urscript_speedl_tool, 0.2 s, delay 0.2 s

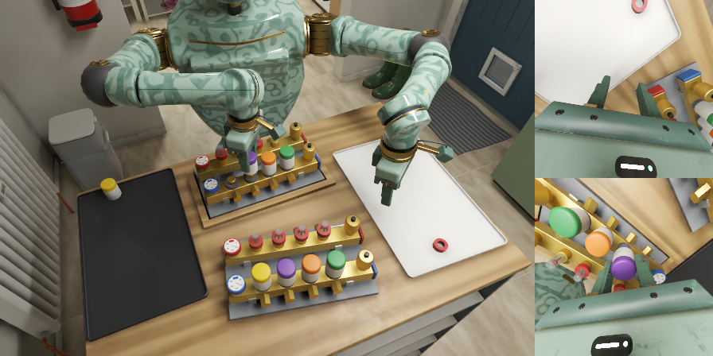R -71 641 578, 0 100 0, -32 0 -95, 37. L 248 650 481, 10 99 -7, -54 0 -84, 47. Base. Camera 767, -3 78 63, 100 4 0

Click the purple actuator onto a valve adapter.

speedl(in_tool([0.000, 0.000, 0.000, 0.00, 0.00, 0.00]), a=5) # right
rq_move(193) # right
speedl(in_tool([0.208, -0.010, 0.078, -0.03, 0.05, 0.16]), a=5) # left
rq_move(147) # left
set_base([0.000, 0.000, 0.00])
